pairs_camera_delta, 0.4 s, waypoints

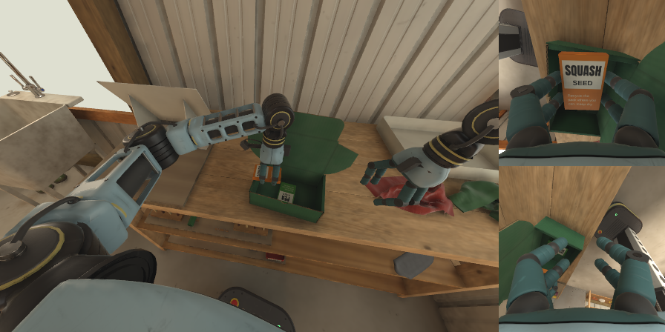R 322 61 417, -24 59 77, 18 81 -56, 40, tips 18 -28 131, 19 28 131, -19 28 131, -19 -28 131. L 65 24 550, 0 67 74, 16 -73 66, 53, tips 19 36 130, 19 -33 131, -19 -34 131, -19 35 131. Base. Head 22 48. Camera 1395, 0 -67 -74

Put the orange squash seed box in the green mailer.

R: position x=+0 y=+0 z=+0 grip=+1 thumb thumb_x=+0 thumb_y=+0 thumb_z=+0 index index_x=+0 index_y=+0 index_z=+0 middle middle_x=+0 middle_y=+0 middle_z=+0 ring ring_x=+0 ring_y=+0 ring_z=+0 | L: position x=+76 y=+48 z=+29 rotation rx=+0.1 ry=+2.0 rz=+1.6 grip=-15 thumb thumb_x=+0 thumb_y=-8 thumb_z=-1 index index_x=+0 index_y=+12 index_z=-2 middle middle_x=+0 middle_y=+12 middle_z=-2 ring ring_x=+0 ring_y=-14 ring_z=-2 | base forward=+0 left=+0 turn_left=+0.0 | head pan=-0.1 tilt=+0.0
